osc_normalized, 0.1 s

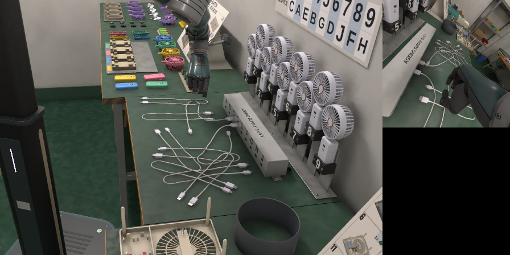R 235 -508 891, -1 -7 -100, -98 -22 3, 6, tips 17 32 106, 18 62 108, 6 43 74, -10 40 66, -21 39 60. Base. Camera -963 -706 1470, 85 17 -51, 22 -97 4

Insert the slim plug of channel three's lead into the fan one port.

[-0.057, 0.019, -0.026, -0.030, -0.003, -0.237, 0.88, 0.000, 0.000, 0.000, 0.000, 0.000, 0.000, 0.000, 0.000, 0.000, 0.000, 0.000, 0.000, 0.000, 0.000, 0.000, 0.000, 0.000, 0.000]
